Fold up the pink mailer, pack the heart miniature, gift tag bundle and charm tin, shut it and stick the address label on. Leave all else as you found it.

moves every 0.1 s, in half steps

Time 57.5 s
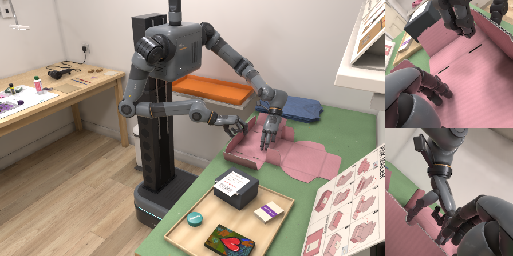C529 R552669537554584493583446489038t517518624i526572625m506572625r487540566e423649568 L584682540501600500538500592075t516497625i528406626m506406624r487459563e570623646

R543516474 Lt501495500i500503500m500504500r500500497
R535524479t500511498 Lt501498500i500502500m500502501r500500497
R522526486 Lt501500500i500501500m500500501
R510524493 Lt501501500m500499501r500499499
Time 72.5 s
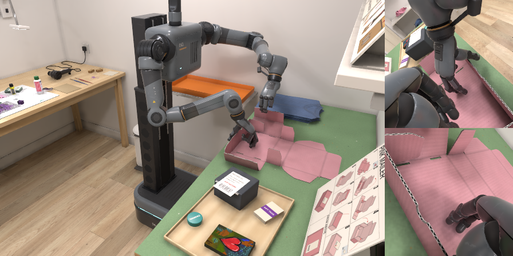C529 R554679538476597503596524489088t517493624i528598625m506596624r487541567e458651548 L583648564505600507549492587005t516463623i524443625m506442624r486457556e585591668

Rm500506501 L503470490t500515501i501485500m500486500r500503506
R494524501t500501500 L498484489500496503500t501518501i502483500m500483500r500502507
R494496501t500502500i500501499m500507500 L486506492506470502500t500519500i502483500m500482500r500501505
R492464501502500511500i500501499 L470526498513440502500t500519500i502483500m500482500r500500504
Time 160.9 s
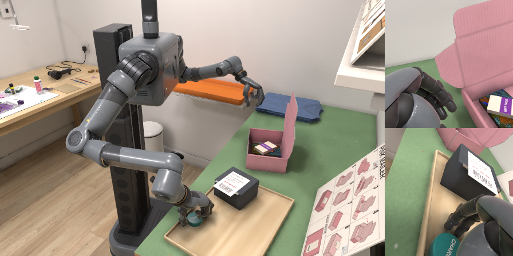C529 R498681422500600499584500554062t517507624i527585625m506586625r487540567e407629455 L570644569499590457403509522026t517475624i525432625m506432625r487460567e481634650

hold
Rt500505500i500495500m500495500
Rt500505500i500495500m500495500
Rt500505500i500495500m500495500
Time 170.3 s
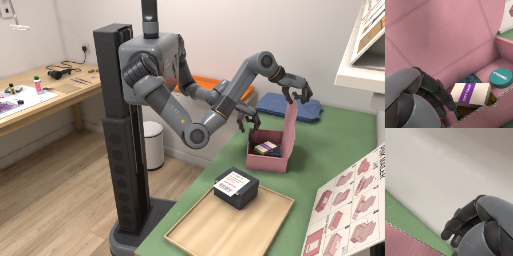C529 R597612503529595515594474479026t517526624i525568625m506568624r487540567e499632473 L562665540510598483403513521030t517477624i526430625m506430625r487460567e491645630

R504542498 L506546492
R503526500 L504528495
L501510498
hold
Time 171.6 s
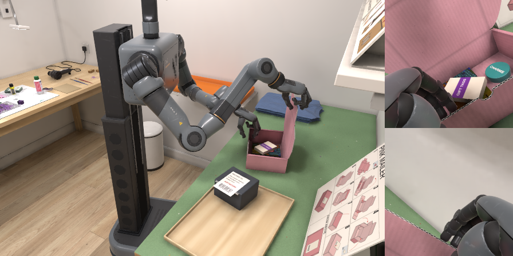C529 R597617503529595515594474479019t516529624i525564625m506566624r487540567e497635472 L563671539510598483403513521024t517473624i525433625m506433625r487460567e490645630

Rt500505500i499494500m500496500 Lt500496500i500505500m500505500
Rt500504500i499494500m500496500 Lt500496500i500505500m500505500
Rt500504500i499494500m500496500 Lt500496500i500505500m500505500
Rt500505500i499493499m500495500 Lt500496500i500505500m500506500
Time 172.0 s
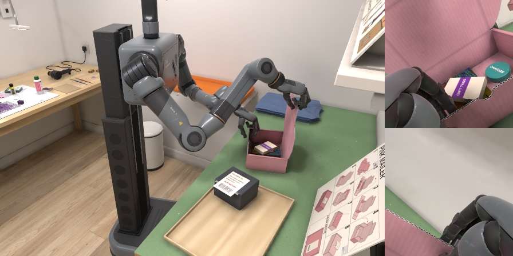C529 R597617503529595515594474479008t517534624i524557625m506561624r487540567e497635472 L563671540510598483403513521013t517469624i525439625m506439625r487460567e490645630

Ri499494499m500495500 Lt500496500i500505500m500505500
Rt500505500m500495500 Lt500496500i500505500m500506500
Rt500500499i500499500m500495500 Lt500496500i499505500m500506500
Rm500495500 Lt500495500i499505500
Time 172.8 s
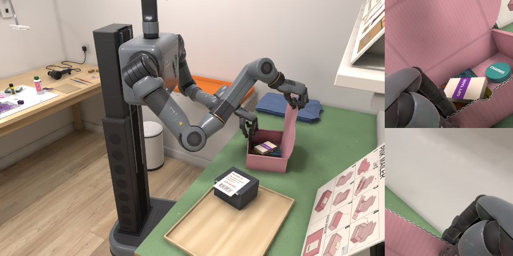C529 R597617503529595515594474479000t517540623i524554625m506553624r487540565e497635472 L563670539510598483403513521000t517462624i524447625m506447625r487460567e490645630

Rm500486491r500500497 Lt505467483i499518491m500518490r500500497
R493500500496500485500i498480491r500500497 Lm500517490r500500497
R483502500491500454500r500500497 Lr500500497
R474506501488500435500r500500497 Lr500500497
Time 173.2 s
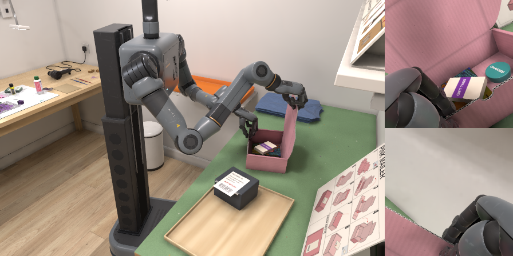C529 R597617503543590512589460480000t516540623i524554625m506554624r487540561e490639471 L563671540510598483403513521000t517461623i524447625m506448625r487460563e490645630

R470508503487500429500 Lr500500497
R472512504486500431500i498479490r500501497
R475514507487500436500e394544537 Lr500499497
R478514506489500447500e411534554
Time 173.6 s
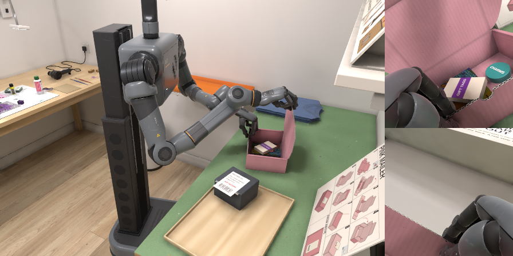C529 R592618503580560503560421486000t517541623i524556626m506554624r487541558e467650474 L563670539510598483403514521000t517460623i524447625m506448625r487460559e490645630

R482514504492500460500t505531484i498477489r500501499e433522558
R484510501493500468500e451516558 Lr500499498
R485518504493498475500e462508529
R485528507495498479500e476498468
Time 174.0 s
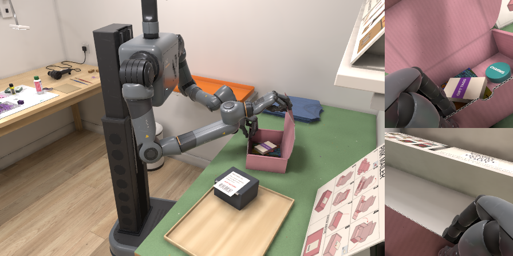C529 R588621505592540500540409492000t517541623i524555626m506554624r487542557e455654484 L563671539510598483403513521000t517460623i524447625m506448625r487458557e490645630

R485530504499498484500 L499500502
R484530501499498492500t504529485m500484491r500501499
R490532500
R494532501500500503500
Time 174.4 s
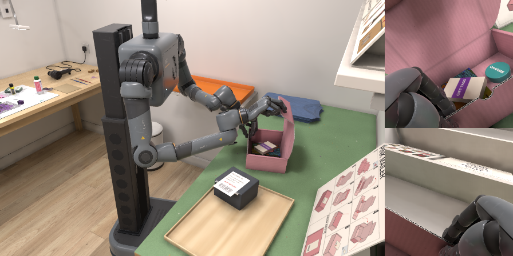C529 R584625506594533501533406493000t516542622i524555625m506555624r486543556e452652473 L562671539510598483403514521000t517460623i524447625m506448625r487458556e490645630

R498526499501500506500 L502500501
hold
R502510497
hold
hold
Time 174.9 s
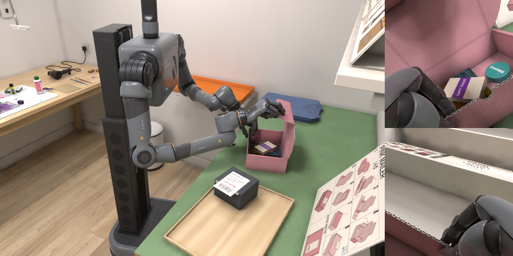C529 R584627506594535501535406493000t516541623i524554625m506554623r486543556e451652473 L562671539510598483403513521000t517460623i524447625m506448625r487458556e490645630

R500514497501502508500t502516494i499489496m500492497
R497518498502500514500t501500500i500499500m500499500
R498518499503500520500t500499500i500501500m500501500e475514583
R499512494505502521500i500502500m500502500e477510600
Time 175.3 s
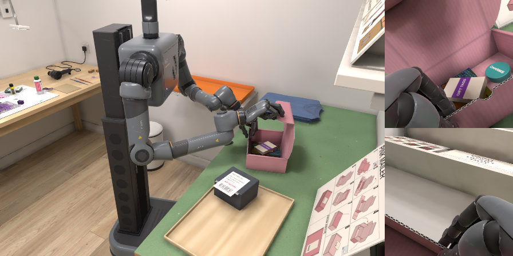C529 R583629506591542502542410492001t516538624i524555626m506556624r486543556e448654482 L563671539510598483403513521000t517461623i524447625m506448625r487458556e490645630

R499510494505502524500t500500499i500502499m500501499e488504575
R500516497506500529500t500499499i500502499m500501499e510500497
R502528501507500535500t500492500i501510500m500506500r500499504e529496430
R503534500506500539500t501487500i501513499m500510500r500497506e537490418
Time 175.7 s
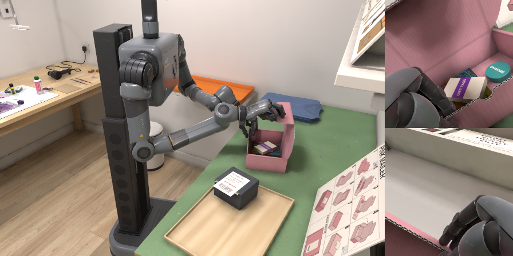C529 R582632506581558504558419488011t516534623i525560625m506564625r486543557e449654484 L563671540510598483403514521000t517460623i524447625m506448625r487458556e490645630

R504538498506500539500t501487499i501510499m500508499r500498507e537490443
R506536499505500531500t501494500i500503500m500504499r500499506e528492468
R507534500504500522500t500500501i500499500r500500505
R507526500m500497499
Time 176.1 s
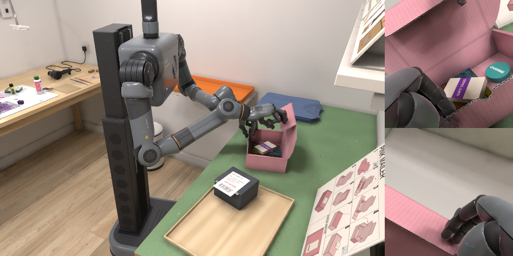C529 R582639506567574507574434485031t517524623i526569625m506575624r487540565e455652476 L563670539510598483403513521000t517461623i524447625m506448625r487458556e490645630

R506516499t500502500m500496500
Ri500499500m500496500
Rm500496500
Rm500496500
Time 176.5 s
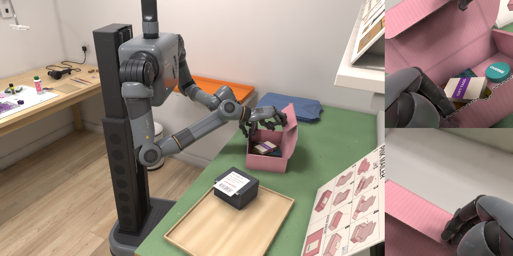C529 R582640506566575507575435485026t517526623i525567624m506571624r487540567e455652476 L563670539510598483403513521000t517461623i524447625m506448625r487458556e490645630

Rm500497501
Lt504473487i499516493m500514492r500499500
R497492500 L500502500t502488496i499507497m500506497
R490480503 Lt500501500i500499500m500499500r500501500
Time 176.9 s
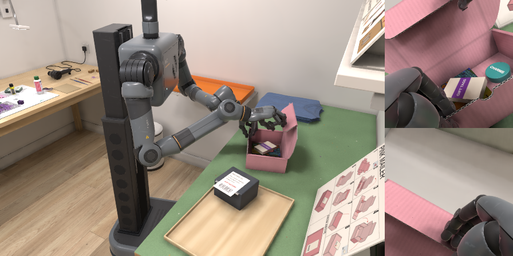C529 R582640506566575507575435484024t517526623i525567624m506568624r487540567e455652475 L563671540510598483403513521000t517461623i524447625m506448625r486457556e490645630

R488470503 L500502500t500501500i500499500r500501500
R492466501m500501501 Lt500501500i500498500m500498500
R496464502 Lt500502500i500498500m500498500
R497464500m500502501 Lt500504500i500495500m500495500r500500501
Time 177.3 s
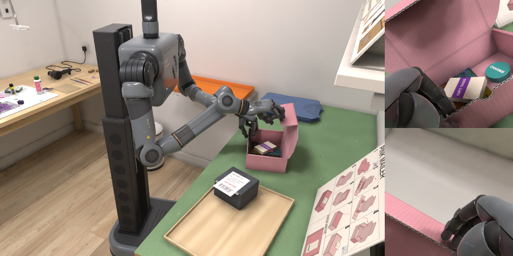C529 R580632507566575507575435484024t517526623i525567624m506568625r487540567e457652475 L562671540510598483403513521002t517463623i524445625m506445625r487458556e490645630

R493466503 Lt500511500i501490500m500489500r500501505
R489468502m500502500 Lt500512500i501488500m500488500r500501507
R475464490505500504500 L498476503t500508500r500501507
R464460471509500509500m500500499 L494446508r500500505
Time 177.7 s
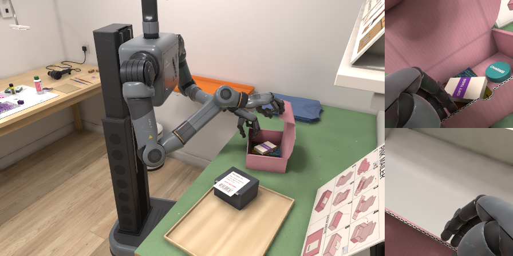C529 R577625506565575508575437483025t517526623i525567624m506570625r487540567e459651474 L562669540510598483403513521025t517475623i525433625m506433625r487459563e490645630

R469478433525500520500m500499499e491492464 L499430529496500502500r500500503
R484506392541500532500m500498500e490486453 L510428551489502505500r500500502
R495520373552500538500e494484451 L524436576480502508500
R504526375555500537500 L535448595475502511500
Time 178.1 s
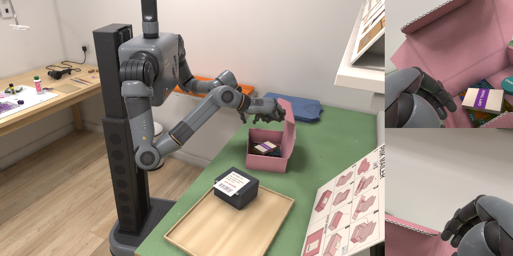C529 R572625486549582530586460469025t517526623i525567624m506568625r487540567e456649465 L565654550507597475403512521027t517475623i525432625m506432625r487460566e489641638

R528532397555500533500 L550452595469500512500
R554542423556502525500 L564452586465498511500
R569546449550504519500 L583456560462492512500
R568544468541506515500 L598462529460484511500
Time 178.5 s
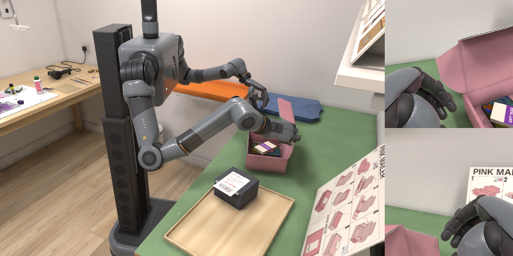C529 R581633469534571562591492458024t517526623i525567624m506568625r487540567e464646461 L578644567499587451402508516027t517475623i525432625m506432625r487460566e487635647

R543528484524504508500 L604466506460480511500
R516512495509502501500 L602470495462480512500
L590474491466482510500
L576480494473484507500
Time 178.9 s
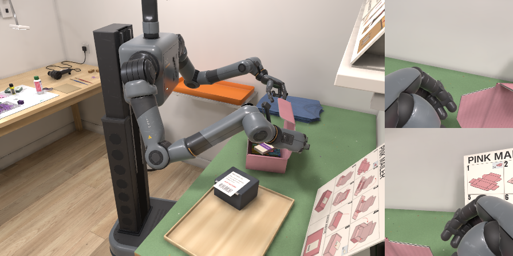C529 R586636467533565569590500456024t517526623i525567624m506568625r487540567e469645462 L600637566500570429400501502027t517475623i525432625m506432625r487460566e499638638

L548488495483488503500
L518496496
R500500503 L501500498
L497500500500500500500
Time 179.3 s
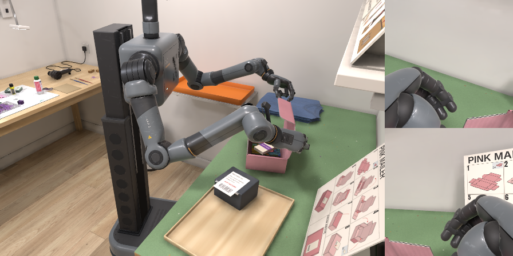C529 R587636467534565568590500456024t517526623i525567624m506568625r487540567e469645462 L606635565502564424400500497027t517475623i525432625m506432625r487460566e503638635

hold
R498500499
R500500500 L501502496
R507512515502502501500 L501514481500498500500
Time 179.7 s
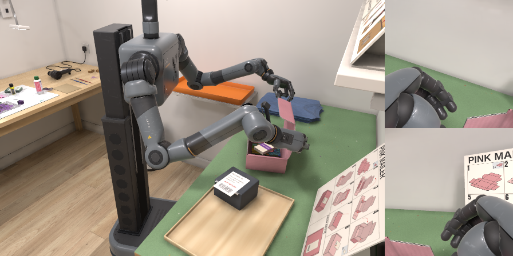C529 R586636468534565568590500456024t517526623i525567624m506568625r487540567e469645462 L606635565502564423400499497027t517475623i525432625m506432625r487460566e503638635

R515528533502504501500 L504530464500496500500
R521536540500506500500 L506540455500496500500
R521536542501506498500 L506540455501496498500
R513524529 L503526468500496497500
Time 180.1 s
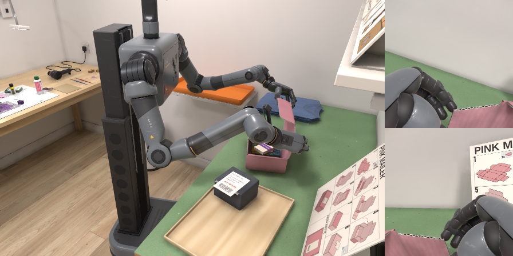C529 R591643475536564568588500453024t517526623i525567624m506568625r487540567e469647468 L607642556504565424400500494027t517475623i525432625m506432625r487460566e503641629

R505510511 L499510487
hold
hold
L500500500
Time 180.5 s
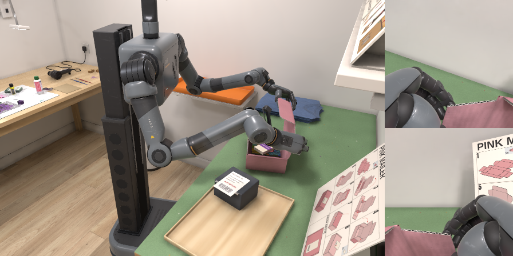C529 R591644477536564568588500453024t517526623i525567624m506568625r487540567e469648469 L607644554506564423400500493027t517475623i525432625m506432625r487460566e502642627

hold
Rt500504500i500496500m500495500 Lt500496501i500505500m500505500
Lt500495501i499506500m500506500
Rt500504500i500496500m500494500 Lt500495500i499506500m500506500
Rt500503500i500496500m500494500 Lt500493500i499506500m500506500
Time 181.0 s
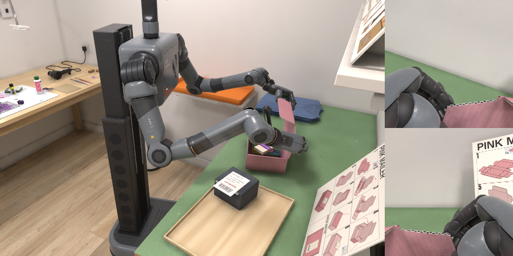C529 R591644477536564568588500453017t517530623i525564624m506563625r487540567e469648469 L607644554506564423400500493017t517471624i525437625m506437625r487460566e502642627

Rt500503500i500496500m500494500 Lt500494500i499506500m500506500
Rt500503500i500495500m500494500 Lt500494500i499506500m500506500
Rt500504500i500495500m500494499 Lt500494499i499507499m500506499
Rt500504500i500495500m500494499 Lt500494499i499507499m500506499
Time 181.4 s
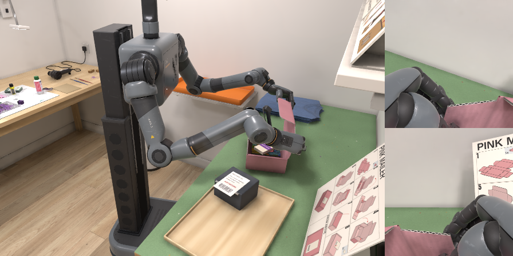C529 R591644477536564568588500453007t517533623i525558625m506555625r487540567e469648469 L607644554506564423400500493004t517464624i524444625m506444625r487460566e502642627

Rt500504500i500495500m500496500 Lt500497500i500504500m500501500
Rt500499500i500495500m500501500 Lt501489496i500504498m500505497r500500499
Rt500504499i500498499m500498499 Lt503476490i499509495m500511494r500500497
Rt502517494i500493497m500491495r500500498 Lt505466482i499515492m500517490
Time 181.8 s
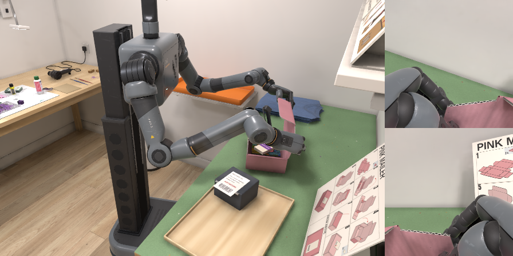C529 R591644477536564568588500453002t517535624i524553625m506555625r487540567e469648469 L607644554506564424400500493000t516461623i524448624m506445625r487459565e502642627

Rt503529488i499489494m500485492r500500497 Lt505468484r500500497
Rt504531484i499486493m500484490 Li499516492r500500497
R496500499499510502500t504531485i499486493m500483490r500500497 L497500500500490500500
R490502503499534502500t505530485r500500497e479516536 L490500500500468500500r500500497
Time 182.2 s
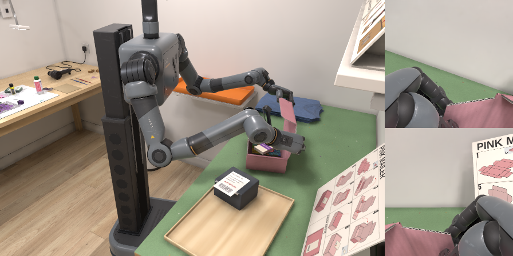C529 R591644477538564567587500450000t516539622i524552623m506553624r487540563e469648470 L607644554508564424400500490000t516460623i524448624m506446624r487459561e502643627

R482502504500552500500e463520540 L480500500500448500500
R476502510502560501500r500500497e461516533 L474500498500440500500r500499497
R476502512502560501500e470512528 L474502496500440500500e449532424
R477502515500554500500e479508522 L471502492500446500500e467518454
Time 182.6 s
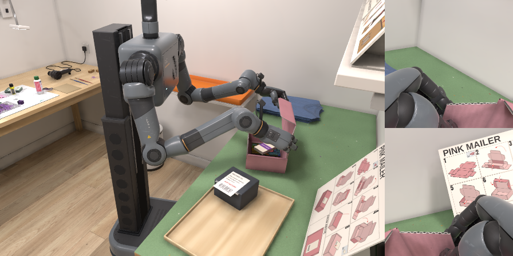C529 R588644478561564546560501420000t516539622i524551623m506554625r487540560e462652477 L603644554537564433412500452000t515460623i524448624m506444625r487459558e490651612

R476502522500546500500m500480489r500501498e488506516 L468500489500456500500t507470485i499515493m500519489r500499498e482508480
R474502528502536501500e494502508 L467500484500466500500e493502493
R478500534502524501500e498500499 L468500477497476500500e502498501
R483500537r500501498e502496487 L471500469e505498506
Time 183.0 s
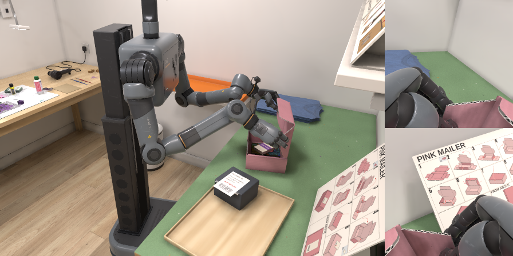C529 R583644483571564528536500407000t516539622i524552623m506553625r487541558e460652479 L597644553554564446429500430000t516460623i524447624m506445624r486458556e488652610

R490500535e504496481 L477500471500498500500e503500502
Ri499485493m500484490r500501499e504498488 Li499517492m500515492r500499500
R500500510 L497500490
hold
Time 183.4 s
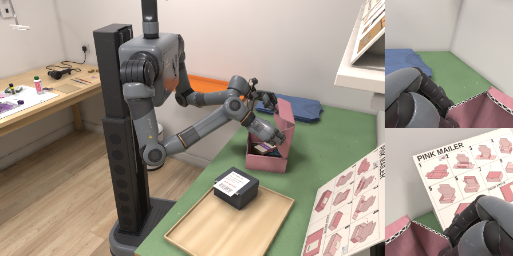C529 R581644486572564527535500406000t517538623i524553624m506550624r486542556e460652476 L594644550555564447430501428000t517460623i524446624m506448623r486457556e488652610

Rm500486492
Rt504526488i499486494m500488493 Lt504473487i499516493m500511494
R496500505500496500500t501511496i500494498m500495497 L495498494499506502500t502488496i499507498m500505498
R494498505500490500500t500499500i500501500m500501500 L490496493499508502500t500501500i500499500m500499500
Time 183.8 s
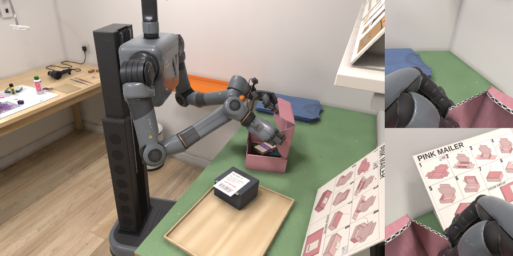C529 R581644487572564527535500407000t518538623i524553624m506550624r486543557e459652476 L594643550555564446430500429000t517461623i524446625m506448624r486457556e488652610

R494498508 L490498490500508500500t500501500
R496498512t500499500i500501500m500502500 L489500487t500501500i500499500m500498500
R498498520t500498500i500501500m500502500 L488500482t500502500i500499500m500498500
R497498528t500496500i500503500m500505500 L488500476t500504499i500497499m500495499
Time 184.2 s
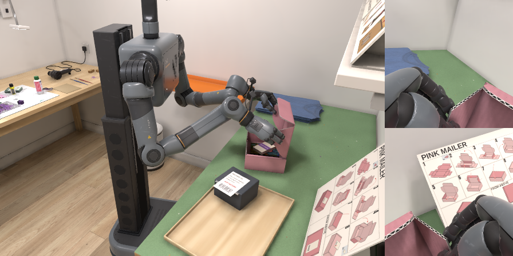C529 R580644489571564529538500408003t518536623i524557625m506553624r486543557e459652476 L592643548553564445428500431003t517463623i524442625m506446624r486457556e487652610

R498500533t499489500i501511500m500513500r500499505 L488500469t500511499i501489499m500489500r500502504
R501500536t499485500i501515499m500518500 L489500465t500515500i501485499m500484501r500501505e514498495
R507500537t499483500i502518498m500519500r500499505e520496497 L493500463t499518501i502481498m500481502r500501505e520496497
R510500537i502519497m500514500r500499505e527490480 L496500465i502484497m500486501r500501506e524494498
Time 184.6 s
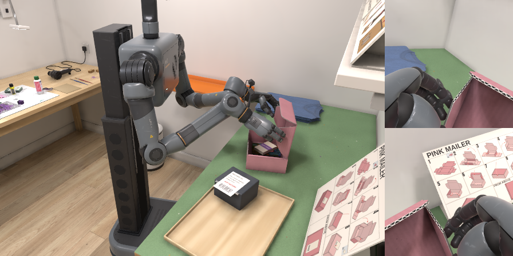C529 R580643495571564530538500408034t517521623i526575624m506570624r487541561e461652478 L589643541553564445428500431034t517477623i526423625m506430625r487458561e489652608

R509500531i501513498m500508501r500499505e525492486 L499500467e522494496
R508500526 L498500472t500503500r500501504e516496492
R506500519i500499500 L498500482i500503501
R502500511i499495501r500500501 L495498489i499507501
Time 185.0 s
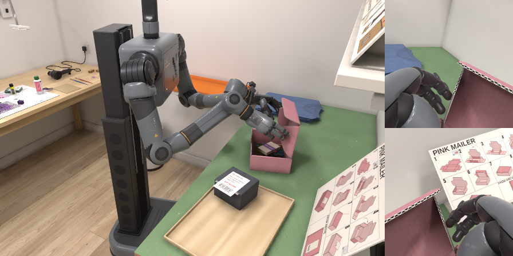C529 R582644501571564530538500408053t516515623i528591622m506579625r487540566e464651477 L589643536553564445428500431052t516485624i528410622m506422625r487460566e492651607

R493498503i499492502 L492500501i499509502
R484498491i499490502 L489500512i499510501
R481500482500496500500i499489501e474506498 L491500523500502500500i499510501e477504511
R482500474i499490501e471504496 L495500531500504500500i499509501e474504516
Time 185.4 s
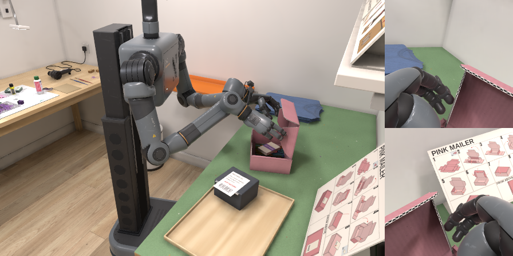C529 R580643499570564530540500408049t516515623i527583624m506579625r487540567e461652477 L588643538553564444427500431048t517485624i527419624m506422625r487460566e490652608

R482500470500494500500i499491500e472502484 L495500534500506500500i499507500
R482500470500490500500 L494500535500508500500
R478500469500488500500 L490500537500512500500
R473498468500484500500 L486498539500516500500
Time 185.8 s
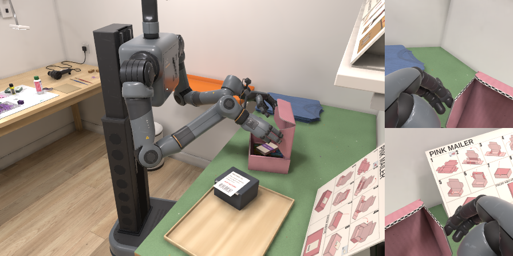C529 R576644493568564535545501411046t516515623i526576624m506579625r487540567e455652472 L586643546549564441423500436045t517485624i526425624m506422625r487460566e485652615

R475488462500482500500i500499500 L488488543500518500500i500501500
R483480455500482500500 L500476547500518500500i500500501
R514490443500474500500i500502500e495472432 L538488547502526501500i500498501
R550508430499462502500i500503500 L575506547502540501500i500497500e551456576
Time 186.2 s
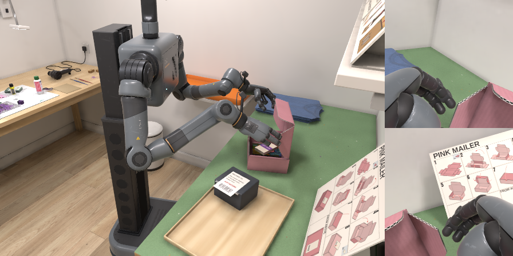C529 R573641484562564546559500419045t516515623i526575624m506578625r487540567e449648461 L587640555539564434414500449045t517485624i526425625m506422625r487460566e484648627

R573516427499452502500 L596514542500548500500e569438585
R578516433500448500500i500502500 L597516536500552500500
R564506470501448498500 L573508506500550500500i500499500
R548498512501452498500 L541498471498546499500
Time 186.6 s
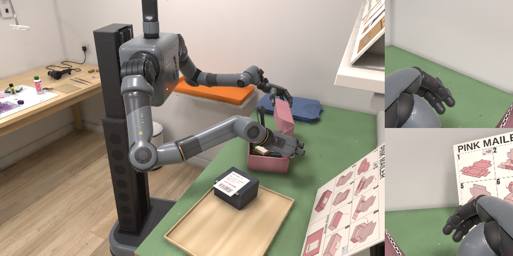C529 R587644473540564565585501447047t517515623i526578624m506578625r487540567e459633441 L605644560511564424401500485046t517485624i526422625m506422625r487460566e501634642

R527498524501468498500 L516498467500532500500
hold
L498500499
hold
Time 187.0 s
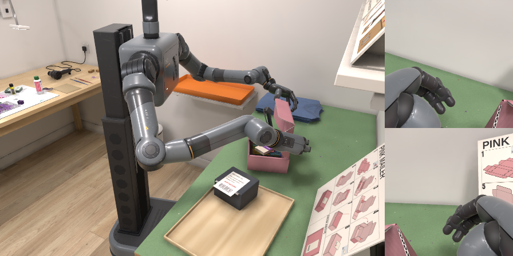C529 R590644476531564571591501460047t516515623i526578624m506578625r487540567e465628437 L606643555500564423400500499046t517485624i526422625m506422625r487460566e508629643

hold
hold
hold
R502500501
